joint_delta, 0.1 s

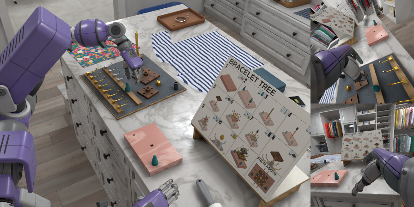R joints 19 65 9 120 -77 34 -173, 474 -220 1041, 20 74 -64, 91 11 41, 96, tips 15 -12 123, 21 106 124, 4 106 125, -13 107 122. L joints 99 82 -67 91 116 -71 -50, 469 393 1020, 0 0 -100, -58 82 0, 24, tips 15 -20 124, 15 -74 125, 6 -44 74, -10 -40 66. Torso joints 428. Base. Camera 388 -826 1904, 11 76 -64, 99 -15 0

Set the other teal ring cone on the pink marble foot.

R500500500500501501499500t500500500i500500500m500500500r500500500 L473491503393542436329499t500500500i500500500m500500499r500500500 B500500500
